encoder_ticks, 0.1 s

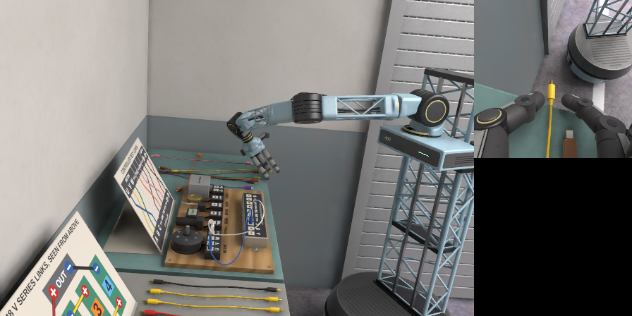R joints 11 91 -67 72 -131 -82 27, 485 -523 842, -59 9 -81, 16 99 0, 24, tips 0 -24 176, 30 124 157, 0 23 178, -30 124 157. Torso joints 625. Base. Camera 1528 1372 1612, -40 -86 -32, -92 39 8
2169,3089,1284,2866,560,1115,2354,24,0,-24,176,30,124,157,0,23,178,-30,124,157,625,0,0,2048

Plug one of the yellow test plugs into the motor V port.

2175,3106,1288,2852,554,1112,2356,24,0,-24,176,30,124,157,0,23,178,-30,124,158,624,0,0,2048
